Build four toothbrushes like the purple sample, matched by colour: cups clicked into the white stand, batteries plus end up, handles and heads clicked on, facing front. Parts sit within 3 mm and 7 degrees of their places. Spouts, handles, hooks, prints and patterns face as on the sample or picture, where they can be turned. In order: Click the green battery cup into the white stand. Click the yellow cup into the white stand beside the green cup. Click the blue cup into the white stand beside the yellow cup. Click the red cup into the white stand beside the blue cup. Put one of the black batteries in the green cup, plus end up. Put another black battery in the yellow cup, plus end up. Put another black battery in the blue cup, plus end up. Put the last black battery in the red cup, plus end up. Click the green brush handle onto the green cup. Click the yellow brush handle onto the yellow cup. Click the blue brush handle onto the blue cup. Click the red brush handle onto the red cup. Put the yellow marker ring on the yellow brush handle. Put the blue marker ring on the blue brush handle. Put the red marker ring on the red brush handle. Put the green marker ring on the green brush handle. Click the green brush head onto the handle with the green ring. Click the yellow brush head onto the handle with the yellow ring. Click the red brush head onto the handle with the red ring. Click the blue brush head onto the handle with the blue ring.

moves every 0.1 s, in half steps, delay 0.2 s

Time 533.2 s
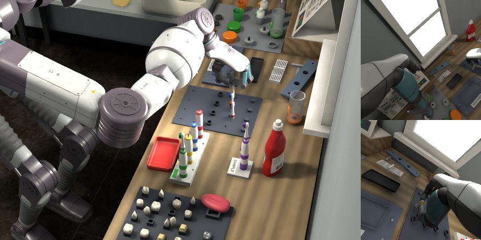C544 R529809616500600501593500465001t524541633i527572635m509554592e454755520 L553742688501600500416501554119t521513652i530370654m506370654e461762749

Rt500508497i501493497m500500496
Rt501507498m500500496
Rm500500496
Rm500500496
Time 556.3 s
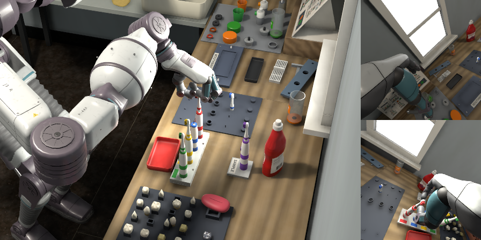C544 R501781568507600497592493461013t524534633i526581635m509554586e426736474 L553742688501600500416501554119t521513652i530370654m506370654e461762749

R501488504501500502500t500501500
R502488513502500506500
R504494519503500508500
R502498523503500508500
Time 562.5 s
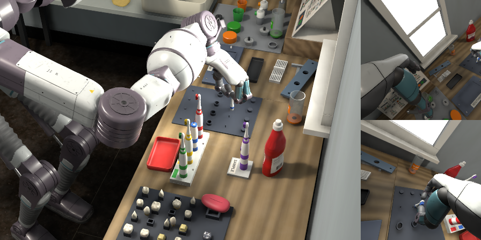C544 R528809601500600501573500431011t524536633i526580636m508555593e453752518 L553742688501600500416501554119t521513652i530370654m506370654e461762749

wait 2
Rt500503500i501496500
Rt500504500i501495500
Ri501494500
Rt500503500i501494500
Ri500495500
Rt500502500i500495500
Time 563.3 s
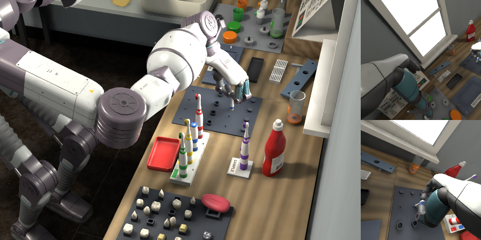C544 R528809601500600501573500431003t524540633i527573636m508555593e453752518 L553742688501600500416501554119t521513652i530370654m506370654e461762749

Rt500499500i500497500
Rt500501499i501497498m500500499
Rt500505497i501495496m500499496
Rt501508496i501493495
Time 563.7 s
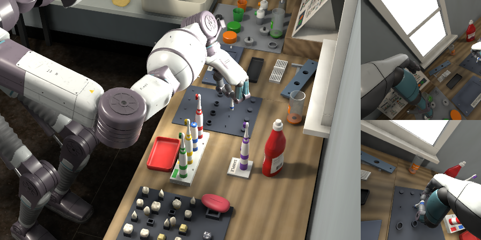C544 R528809601500600501573500431002t524540633i527571636m508555593e453752518 L553742688501600500416501554119t521513652i530370654m506370654e461762749

Ri501494497m500500496
Rt501508497i501493497m500500496
Rm500500496
Rm500500496
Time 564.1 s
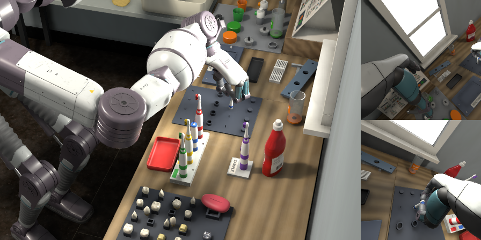C544 R528809601500600501573500431000t524542632i527570635m508554587e453752518 L553742688501600500416501554119t521513652i530370654m506370654e461762749

Rt501507498m500500496
R500492500e503486498
R500476500m500500496e506480498
R498454494500496500500e504474492
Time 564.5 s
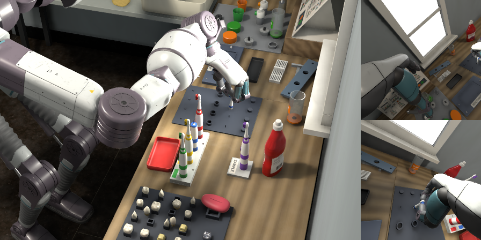C544 R528808601500600501573500431000t524542632i527570635m509554583e453751517 L553742688501600500416501554119t521513652i530370654m506370654e461762749

R497432482497492500500e498464474
R493420460498488497500m500501498e490452453
R489422438499488498500e477452432
R484428419499486498500e465452416
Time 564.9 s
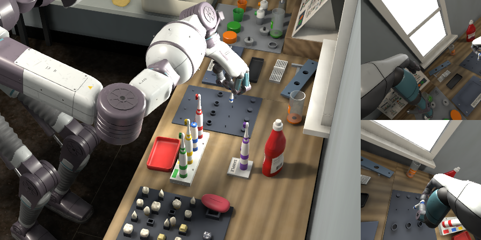C544 R527794596502600500577498436000t524542632i527570635m509555580e453744512 L553742688501600500416501554119t521513652i530370654m506370654e461762749

R482438409497486500500
R473446408496486498500
R464448412498486497500e440468410
R452448419499486498500e434464409
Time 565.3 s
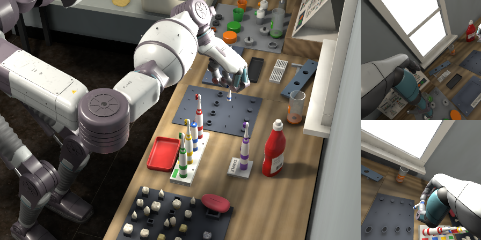C544 R522781578504600498583496444000t524542632i527570635m509555579e444736494 L553742688501600500416501554119t521513652i530370654m506370654e461762749

R439446426497486500500e432466416
R428454434497486500500e427474420
R422460439499486498500e423478428
R428484447497488500500e426490435
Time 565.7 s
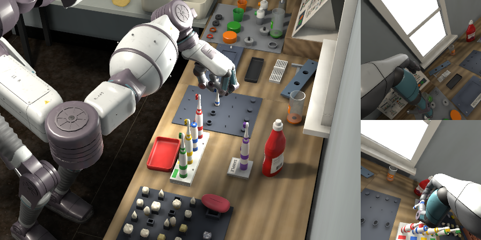C544 R509771563506600497588493453000t524542632i527570635m509555579e430729477 L553742688501600500416501554119t521513652i530370654m506370654e461762749

R442514459497490500500e438506451
R464536475498492501500
R483538488
R498526497500498500500
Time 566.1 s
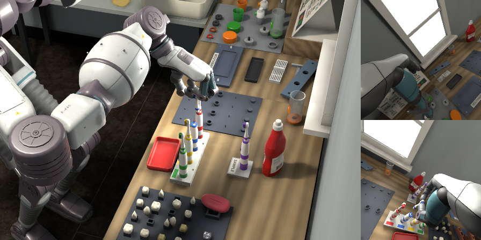C544 R498774555507600496591491460000t524542632i527570635m509555579e417730466 L553742687501600500416501554119t521513652i530370654m506370654e461762749

R500512500
R500504500
hold
hold
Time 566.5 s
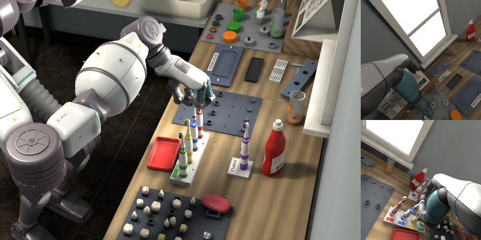C544 R498776555508600496591491460000t524542632i527570635m509555579e415732465 L553742688501600500416501554119t521513652i530370654m506370654e461762749

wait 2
R500504500501498502500
R499506498
R499508498
R500510500
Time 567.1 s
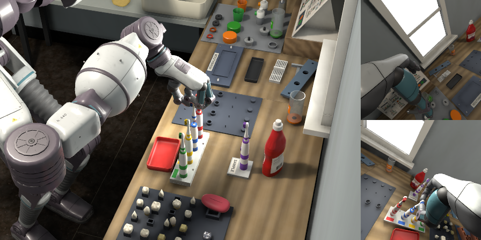C544 R498777555507600496592492461000t524542632i527570635m509555579e415732465 L553742688501600500416501554119t521513652i530370654m506370654e461762749

R500510500
R500510500
R500508500
R498508501
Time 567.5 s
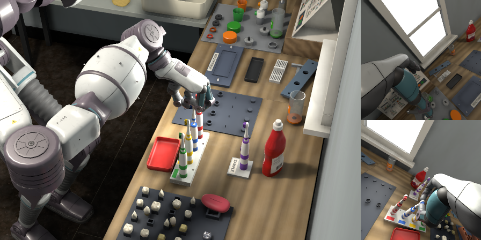C544 R498779555507600496592492461000t524542632i527570635m509555579e415734465 L553742688501600500416501554119t521513652i530370654m506370654e461762749

R500500500
R502498499
hold
hold
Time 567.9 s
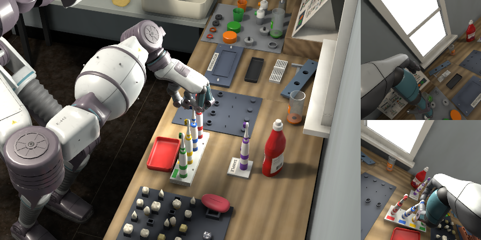C544 R498779555507600496592492461000t524542632i527570635m509555579e415734465 L553742688501600500416501554119t521513652i530370654m506370654e461762749

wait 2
R499502498
R499506498
R500510500
R500514500
